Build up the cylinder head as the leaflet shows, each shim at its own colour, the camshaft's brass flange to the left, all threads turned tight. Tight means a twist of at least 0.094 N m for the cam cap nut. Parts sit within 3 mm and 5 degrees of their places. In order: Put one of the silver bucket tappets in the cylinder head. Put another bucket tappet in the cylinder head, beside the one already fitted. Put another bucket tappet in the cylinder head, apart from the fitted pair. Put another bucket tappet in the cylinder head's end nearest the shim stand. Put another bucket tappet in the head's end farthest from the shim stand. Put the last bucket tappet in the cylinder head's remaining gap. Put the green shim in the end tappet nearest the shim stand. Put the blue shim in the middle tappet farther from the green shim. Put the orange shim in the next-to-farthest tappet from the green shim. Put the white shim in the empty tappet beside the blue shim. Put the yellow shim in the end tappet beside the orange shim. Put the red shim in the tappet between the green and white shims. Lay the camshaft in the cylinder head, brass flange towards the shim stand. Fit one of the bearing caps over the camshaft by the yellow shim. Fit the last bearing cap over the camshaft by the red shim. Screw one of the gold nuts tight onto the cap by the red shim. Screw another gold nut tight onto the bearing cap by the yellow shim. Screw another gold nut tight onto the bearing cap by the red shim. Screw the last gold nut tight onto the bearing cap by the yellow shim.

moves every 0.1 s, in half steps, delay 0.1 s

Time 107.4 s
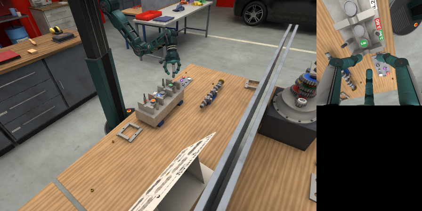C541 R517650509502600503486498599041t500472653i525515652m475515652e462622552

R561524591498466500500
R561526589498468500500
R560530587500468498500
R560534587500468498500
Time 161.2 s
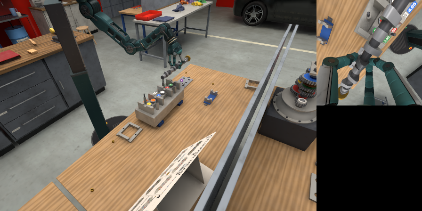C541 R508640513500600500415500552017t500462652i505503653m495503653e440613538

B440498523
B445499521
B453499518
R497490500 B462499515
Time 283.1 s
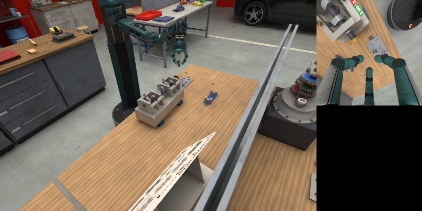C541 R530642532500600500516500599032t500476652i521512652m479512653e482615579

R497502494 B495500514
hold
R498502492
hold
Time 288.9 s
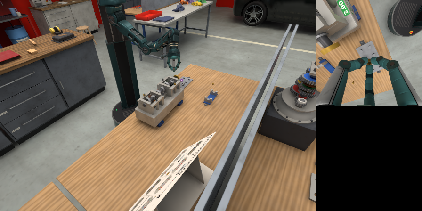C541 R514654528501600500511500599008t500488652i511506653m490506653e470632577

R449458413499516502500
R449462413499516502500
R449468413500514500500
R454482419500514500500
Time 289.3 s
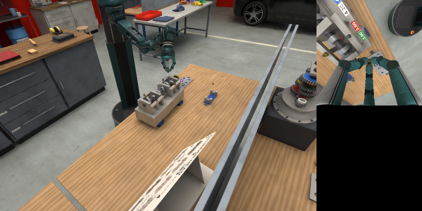C541 R504647511500600500521500598008t500488652i511506653m490506653e466623565

R461500431498512499500
R476518458498508499500
R489528482
R498522496
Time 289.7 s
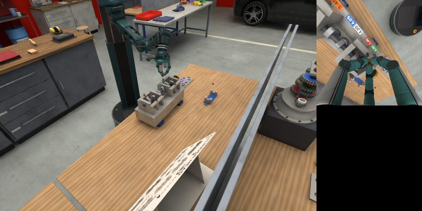C541 R497649499500600500528500596008t500488652i511506653m490506653e463620560

hold
hold
hold
R501500498
R504504498501500503500
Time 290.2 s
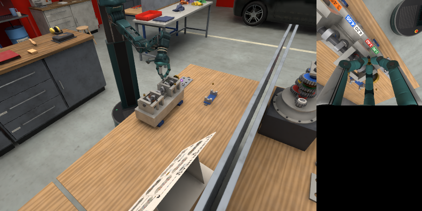C541 R497650499500600500528500596008t500488652i511506653m490506653e462621560

R504506498
R501508498502500501500i490493494m510493494
R498510499
R498510499
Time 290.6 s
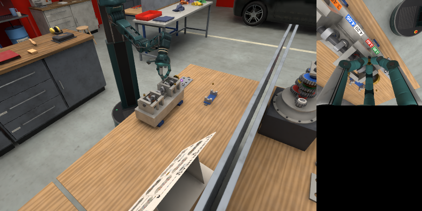C541 R497652498499600501528499596008t500488652i511506653m490506653e463620560

R499510502
R502510501i490493494m510493494
R502508501i490493494m510493494
R500504500i490493494m510493494
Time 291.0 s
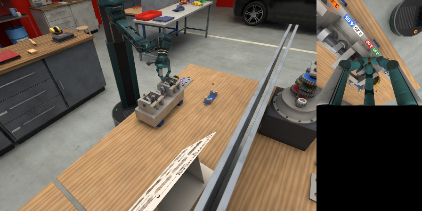C541 R497654498499600501528499596008t500488652i511506653m490506652e462621560

Ri490493494m510493494
Ri490492494m510493494
Ri490492494m510493494
Rt500504498i495496497m505496497
R499500502498500499500t500499500i499500500m501500500
R497502498i501500500m499500500
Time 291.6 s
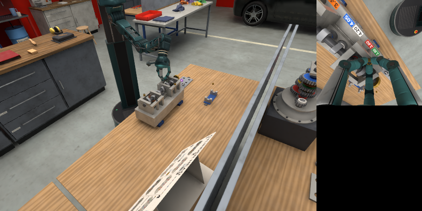C541 R497654498500600500528500596010t500487653i512507653m489506653e462622561

R495502488t500499500i501501500m499501500
R504502481t500498500i502501500m498501500
R524500486t500497500i502501499m499501499
R531500506t500495500i502501498m496502499
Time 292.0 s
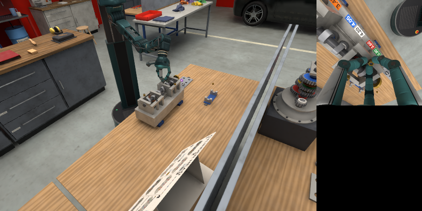C541 R498654496499600501528500596017t500485653i518510654m487507653e463619559

R521500533i497499497
R497502542i494497496
R470502531i497498499
R456502509
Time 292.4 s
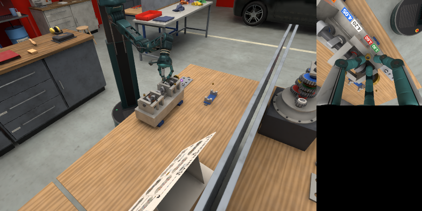C541 R500654502500600499528501596026t500474655i517510651m483510652e463625563

R449502485t500507498i500500501
R473498466t500508497
R509498457t500502499
R533500463498502499500m505497499
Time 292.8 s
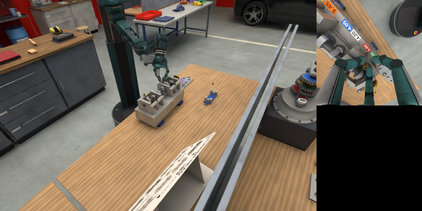C541 R493654498500600501527500596026t500482652i517510652m478513654e461622560

R542504487m507496498
R534502517m503498499
R525498544m501500500
R504500549i493496497
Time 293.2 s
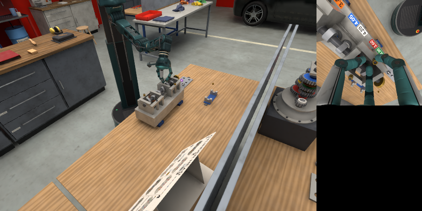C541 R499654497500600500528500596024t500482652i521512654m484509652e464620561

R474502533i496498498
R454504508i499499500
R447504484
R472498468t500508498
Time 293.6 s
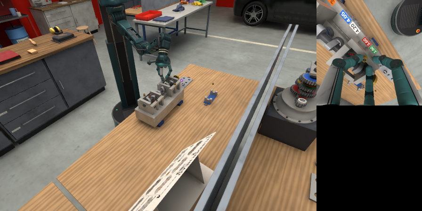C541 R495655501500600500528500596023t500478653i516509652m484509653e460627562

R508498458t500502500
R533500463m505497498
R541502484t500499500m507496497
R535502515m502499499
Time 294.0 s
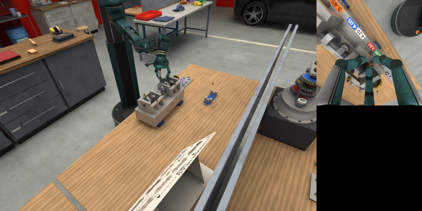C541 R498655495499600501528500596024t500482653i521512654m484509653e462619559

R524498543
R503498548i492496497
R474502533
R457504507i499499499
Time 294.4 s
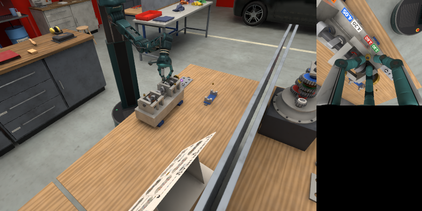C541 R500654502501600499528501596024t500476654i516509652m484509652e463625563

R449504485t500508497i501500500
R473498466t500508497
R508498458t500502499
R531500462t500500501
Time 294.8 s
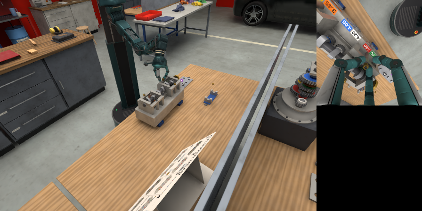C541 R494654497501600500528500596024t500482651i516509652m478512654e460623560

R541504484t500499501m506496498
R537502516
R525498544m501500500
R503500550i493496498
